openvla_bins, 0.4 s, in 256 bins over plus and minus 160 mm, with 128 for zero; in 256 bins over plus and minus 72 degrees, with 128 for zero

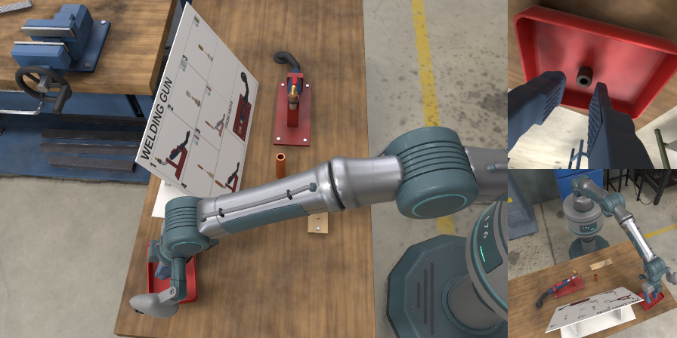R -188 213 912, -32 49 81, 7 87 -49, 30. Base. Camera 928, -6 -49 -87

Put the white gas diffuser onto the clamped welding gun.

188 105 112 135 122 102 84 128 128 128
